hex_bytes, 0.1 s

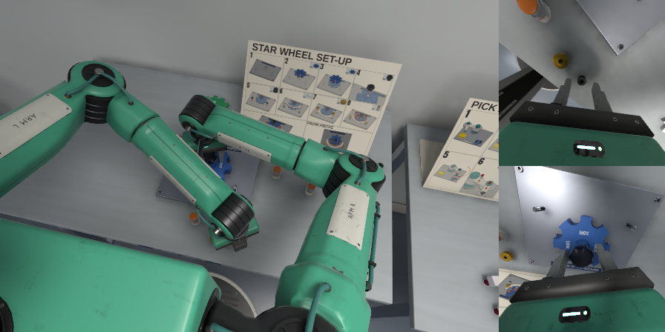R -112 755 431, 1 100 1, -99 1 -14, 57. L -32 784 198, 0 100 1, 92 0 39, 42. Base. Camera 825, 1 88 47, 100 -1 0

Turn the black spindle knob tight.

8007FF7F47F480F54C7B88008008008008008009F5800800800
